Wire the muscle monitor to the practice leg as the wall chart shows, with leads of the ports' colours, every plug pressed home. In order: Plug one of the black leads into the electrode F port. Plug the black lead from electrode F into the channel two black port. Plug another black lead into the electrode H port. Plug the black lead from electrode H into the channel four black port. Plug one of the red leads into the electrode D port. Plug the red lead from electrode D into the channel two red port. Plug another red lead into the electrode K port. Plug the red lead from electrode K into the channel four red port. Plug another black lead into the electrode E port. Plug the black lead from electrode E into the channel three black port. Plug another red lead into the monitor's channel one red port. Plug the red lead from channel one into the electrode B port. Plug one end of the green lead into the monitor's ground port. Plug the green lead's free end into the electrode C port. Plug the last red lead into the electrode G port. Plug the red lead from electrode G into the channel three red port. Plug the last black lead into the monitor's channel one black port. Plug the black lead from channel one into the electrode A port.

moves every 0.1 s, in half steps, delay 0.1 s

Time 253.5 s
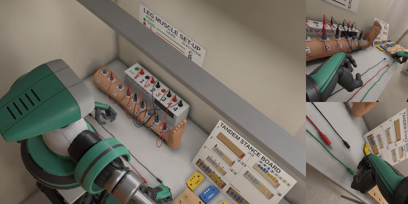C554 R534895391527593474570500572012t518528607i517566608m506544574r490540566l479539560e534789332 L463876483535557426410500457011t518472607i518434608m506457574r490460566l478461560e370836448

R498526502t500504500i501495500
R500516500i501495500
Rt500503500i501495500e505502509
Ri500495500
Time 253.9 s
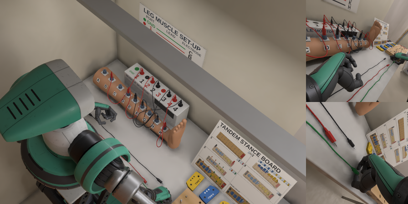C554 R534899391527593475569499572006t518532607i518562608m506544575r490540566l479539560e535792335 L463876483535557426410500457011t518472607i518434608m506457574r490460566l478461560e370836448

Rt500502500i500495501
Rt500502500i500495501
Rt500499500i500499500
R498502498t500501498i500498498m500500499r500500499l500500499
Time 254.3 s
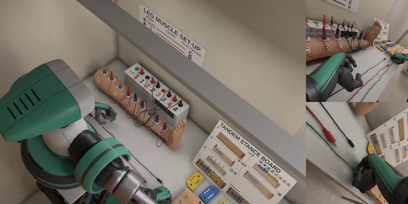C554 R534899391527593475569499572002t517533607i518558608m506544575r490540566l479539560e535792335 L463876483535557426410500457011t518472607i518434608m506457574r490460566l478461560e370836448

R498500498t501503498i501497498m501500497r500500497l500500498
R500494500l501500497
R500482502500500502500t500504499i500496499m500500497r500500497
R499470508504500504500t500503499i500497499m500500497r500500497l501501498
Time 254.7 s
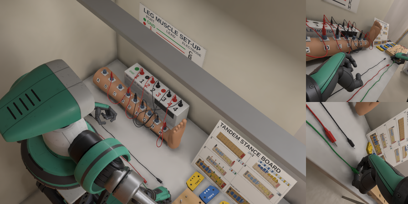C554 R534899391527593474569500572002t518534606i519557607m507544572r490540564l479539557e535792335 L463876483535557426410500457011t518472607i518434608m506457574r490460566l478461560e370836448

R494454520509500509500m500500497l500500498
R489442535515500513500m500500497r500501498l500501498
R480434556518500520500t500502499
R477434572524500524500m500500498r500501499l500501499
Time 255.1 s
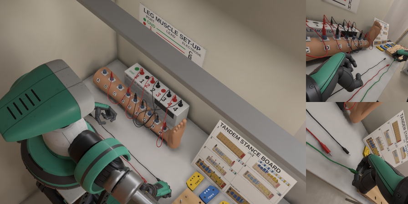C554 R532889396520596481569500572001t518534606i519557608m507544568r490540561l479540555e534786331 L463876483535557426410500457011t518472607i518434608m506457574r490460566l478461560e370836448

R472438582526500527500
R472444586526502527500t500503499
R469450589526502527500
R469454591526500527500
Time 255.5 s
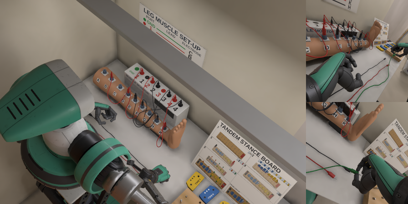C554 R526877414502600498570500572001t518534606i519557608m507544567r490541560l479541554e535782330 L463876483535557426410500457011t518472607i518434608m506457574r490460566l478461560e370836448

R469456591526500527500 L509496509502500498500
R467456591526500527500 L524490518507500495500
R467460593526500527500e518516538 L545478531511500491500
R467462593526500527500e520516544 L565462534515498487500
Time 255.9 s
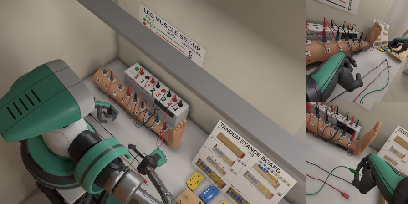C554 R518868433484597516570500572001t518534606i519557608m507544567r490541560l479541554e537784335 L466874486537558427410503457011t518472607i518434608m506457574r490460566l478461560e371837449

R469464595528500527500 L576442527520498484500
R467468595527502529500i501496498r499501499 L577428514520498482500e519504528
R465470593525502529500 L571420493520500482500e510502521
R463472593526500527500l500500499 L567418476520500482500
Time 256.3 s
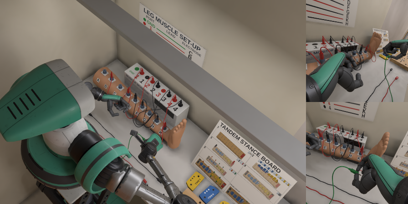C554 R511861454466588533570500571001t518534606i519556608m507544567r490541560l479541554e541789344 L482863490544563436411519458011t518472607i518434608m506457574r490460566l478461560e378839454

R463478591526500525500t501504499i501495498m500500499r500501498 L566430462520498482500e512504497
R466484585524502522500t501505498m500501498l500500498 L563448454518498484500e504500500
R474492564518502518500i501494497m500501497r500501498l500501498 L548472458513498487500e502500496
R482496540511500511500t500506497r500501498 L531488471509498491500e507502489
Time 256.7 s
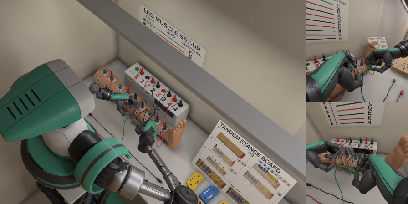C554 R503856472452574547570500571001t518534607i519556608m507545565r490542558l478541552e542797356 L495850483551565444414534461011t518472607i518434608m506457574r490460566l478461560e380839456

R490500517506500505500 L514498483
Rt500504498i501496497m500500499 L505500492502500498500
R498500500t499502499i500497498m500500501 L500500498
Rm500499502r500499502l501499501 Lt500499499
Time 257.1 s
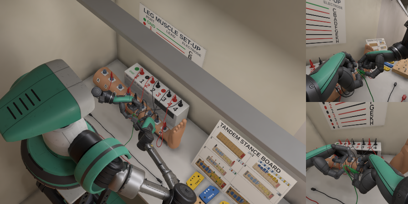C554 R502856476449570550570500571001t518534606i519556608m507545563r490543556l478542551e541800359 L498849480554565447416538462012t518472607i518434608m506457574r490460566l478461560e381839454

Rl501499502
Rt500503498m500500502 L500500500
Rt500504498i501496498m500500501 L505504494500502504500
L509510487501502508500t499500500
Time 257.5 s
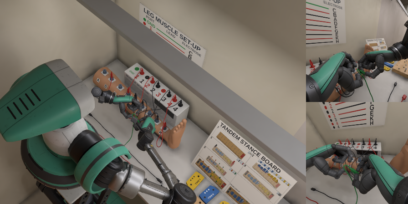C554 R501856476450570550570500571001t518534606i519556608m507544566r490542558l479541553e541800359 L498850480554565447416538462011t518472606i518434608m506457574r490460566l478461560e381839454

Rm500500499r500500499l500500499 L516516481501502508500
L518520480t500497500i500503500
L516518483t500495500i500505500
L509514489e497500508
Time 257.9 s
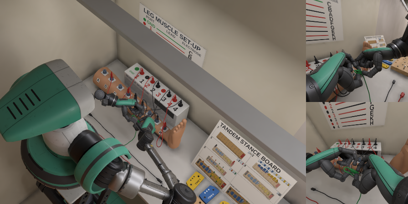C554 R501856476450571550570500571001t517534606i519556608m507544565r490542558l478541552e541800359 L501853476550568446414534463009t517470606i518436608m506457574r490460566l478461560e383840454

L505506494t500502500i500505500
Li501505500
Rt501505498i501495498m500500499r500501499 L500500498
Li501505500
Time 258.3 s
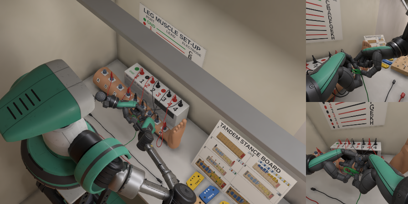C554 R501856476450571550570500571001t517534606i519556608m507544565r490542558l478541552e541800359 L501854476550568446414535463007t517471606i518441608m506457574r490460566l478461560e383840455

R502496500t500502498i500499498m500500502r500500502l501500501 L500500498i500505500
Rt500497501i499506499m500500506r500497504l500500502 L500498498i500505500
R500496502t500494501i499509500r500498507l500499504 Li501505500
R502494500t500493502i499509500m500500504 Li501505499
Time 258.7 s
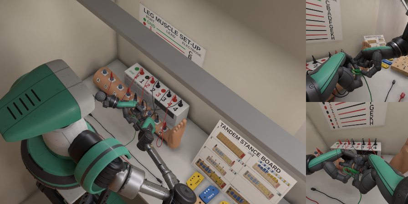C554 R502856476450570550570500571003t517533606i518559607m507544568r490541560l478541554e541800359 L502854475550568446414535463005t517471606i519446608m506457574r490460566l478461560e383840455

R509488493t500497499i499507500m499499505r500500504 Li501505499
R516480483t500499499i499504500l500500502 Lt501497499i500502498
R520474480m500500503r500500502 Lt501493498i501505497m500500497r500500497l501499498
R518476482i500499500 Lt501490497i501508495
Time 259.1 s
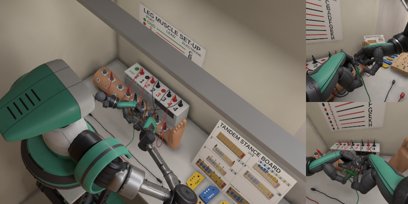C554 R504853474450571550570500571012t517528606i517568608m506543574r490540565l478540557e542798357 L501854475550568446414534463003t517471606i519448608m506457574r490460566l478461560e383840455

R511486489i500498500l501500501 Lm500500497r500500497l501499497
Lt501491496i501511493m500500497r500500497
Rl500500501 Lm500500497l500500498
R500500500 Li500512492m500500497r500500497l500500498
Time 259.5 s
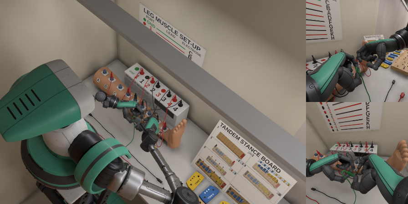C554 R506850472450571550570500571012t518528606i517566608m506544574r490540566l479540558e542795354 L501854475550568446414534463001t517467607i519446610m506457570r490460562l479460556e383840455

Rl500499501 Lt501491495m500500497r500500497l500500498
hold
R500502502506498501500 Lm500500497r500499497l500499498
R498508504514496501500
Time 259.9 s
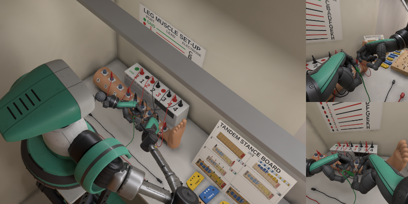C554 R506850472450570550570500571012t517528606i517566608m506544574r490540566l478539559e542795354 L502854475550568446414534463001t518467607i519446610m506457566r491460559l479460554e383840455

R497514506522492500500
R495518506526488501500 Lm500499498r499499499l500499498
R491518507524488500500
R489518509518492502500
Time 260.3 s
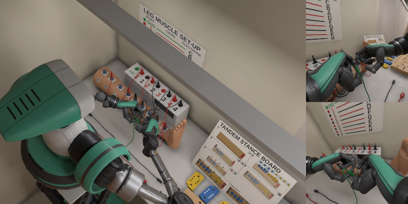C554 R505853473446562556565489575012t517528606i517566608m506544574r490540566l478539559e539800351 L501854475550568446414534463001t518467608i519446610m506456563r490458557l478459552e383840455

R487516513 Lm500499500r500498499
R487516515504500500500t500503500i500497500e491522513
R488512515t500505500i501495500e494514516
R491508509i501495500
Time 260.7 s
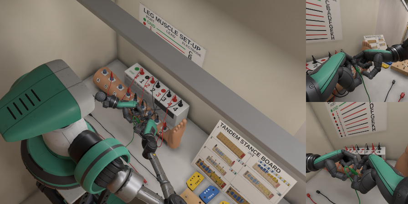C554 R502856476444558559564485576010t517529606i517565608m506544574r490540566l478539559e535807351 L501854475550568446414534463002t518467608i519446610m506455563r490457556l478458551e383840455

Ri501495500
Ri500495500
R500500500t500501500i500495500
Rt500502500i501494500
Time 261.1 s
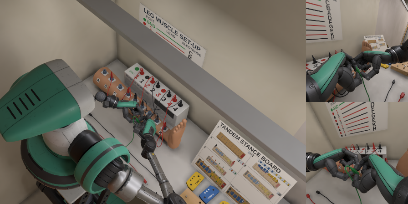C554 R501857477444558559564484575003t517533606i518559608m506544574r490540566l478539559e535808352 L501854475550568446414534463002t518467608i519446610m506455563r490457556l478458551e383840455

Ri501494499 L500500500
Rt500499500i500499499
Rt500502498i500497497m500500499r500500499
Rt501505497i501495496m500500497r500500497l501500497
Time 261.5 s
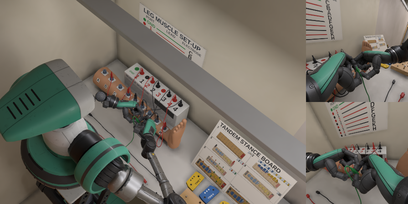C554 R502857477444558559564485575002t518533607i518557609m506544574r490540566l478539559e535808353 L501854475550568446414535463002t518467608i519446610m506455563r490457556l478458551e382840455

Rt501504498i501496498
Rt500504498m500500497r500500497
Ri501495497m500500497r500500497l500500498
Rt500506498i501493497m500500497r500500497l500500498 L500498500t500495497i501506494m500501503r500502502l500501501
Rt500506497m500500497r500500497l501501498 Lt500500498i500495497m500502507r500504504l501502505
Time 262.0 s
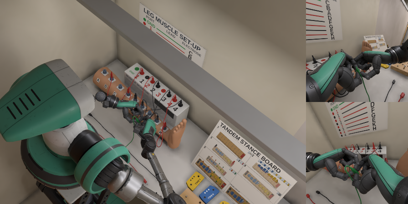C554 R501857477444558559564485575001t518534606i519557608m507544570r490540562l479539556e535808353 L501854475550568446414535463002t518467608i519446610m506455563r490457556l478458551e383840455

Rm500500497r500500497l501501498 Lt500504499i499489498m500501506r500501506l501503506
L500496500t500505499i499489499r500501505l501501506
Rm500500497r500501497l500500498 L498492502t500505500m500500502
L494488503t500502500m500500505r500500502l500500502
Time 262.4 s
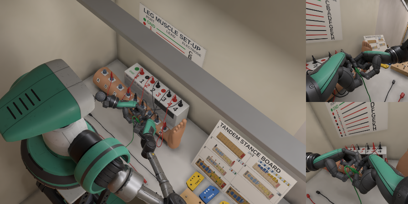C554 R501857477444558559564485575001t518534606i518556609m507544566r490540559l479540553e535808353 L501854475550568446414535463009t518471606i518436607m506456569r490459562l479461557e383840455

L487480505r500500502l500500502
Rm500501498r499501499l500501499 L485476505t500499500i500501500r500500502
L487478505r500500502
L490486503
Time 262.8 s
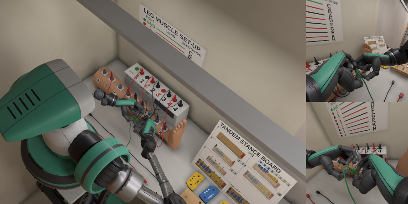C554 R501857477444558559564484575001t518534606i518556609m507544564r490541557l479540552e535808353 L499850476550568446414535463013t518473606i518434607m506456574r490460564l479461560e381839456

Rr500502499l500501499 L496492502r500500501
hold
hold
hold
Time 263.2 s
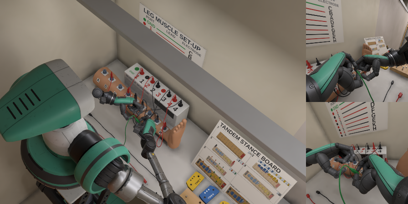C554 R501857477444558559564484575001t517534606i518556609m507545563r490543556l478542551e535808353 L498848477550568446414534463012t518472606i518435607m506456574r490460566l479461560e380839456

L500500500506498503500
L500500500512494505500
L500502498519490508500
L500504496525486510500
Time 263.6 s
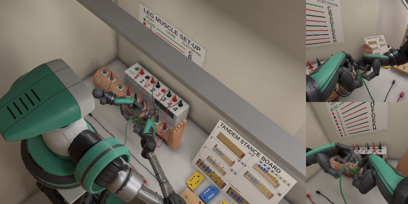C554 R501857477444558559564484575001t517534606i518556609m507545563r490543556l478542551e535808353 L498849477550571450414534463012t517472606i518435607m506456574r490460566l479461560e380839456

L501504494529484511500
L500504496531484511500e497502474
L502506496527486509500e493500487
L504510496523488508500e492500499
